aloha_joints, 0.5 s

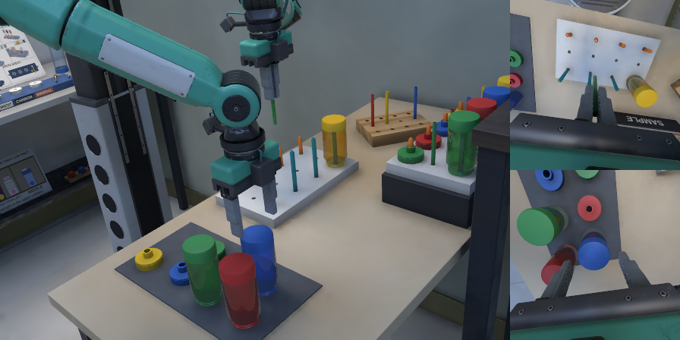R joints 70 36 -107 70 -97 57 -136, 642 -288 152, 1 1 -100, 8 100 1, 70. L joints 30 10 -53 101 31 -110 54, 470 3 246, 0 1 -100, 8 100 1, 7. Torso joints 925. Base. Camera 1153 -837 626, -60 66 -46, 78 62 -11
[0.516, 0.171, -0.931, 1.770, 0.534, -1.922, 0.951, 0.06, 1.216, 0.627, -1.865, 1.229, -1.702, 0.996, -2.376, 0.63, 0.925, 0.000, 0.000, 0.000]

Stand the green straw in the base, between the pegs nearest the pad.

[0.489, 0.026, -1.051, 1.543, 0.435, -1.759, 0.996, 0.00, 1.210, 0.624, -1.865, 1.214, -1.702, 0.990, -2.385, 0.63, 0.925, 0.000, 0.000, 0.000]
